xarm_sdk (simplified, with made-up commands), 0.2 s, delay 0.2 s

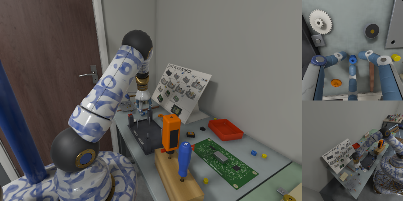R 469 301 17, 0 0 -100, 76 65 0, 31, tips 0 -24 146, 20 11 146, -20 12 146. Base. Camera 36 -347 437, 56 73 -40, 79 -61 0
arm.set_servo_cartesian([469.2, 300.6, 16.6, 179.9, -0.2, 130.7])
arm.set_gripper_position(185)
arm.move_thumb(0.0, -23.5, 146.4)
arm.move_index(20.4, 11.4, 146.5)
arm.move_middle(-20.2, 12.0, 146.4)
base.move(0.0, 0.0, 0.0)

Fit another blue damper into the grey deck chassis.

arm.set_servo_cartesian([469.5, 300.7, 16.9, 179.8, -0.2, 130.6])
arm.set_gripper_position(114)
arm.move_thumb(0.0, -16.5, 146.4)
arm.move_index(14.9, 8.7, 146.5)
arm.move_middle(-14.8, 8.3, 146.4)
base.move(0.0, -0.2, 0.0)
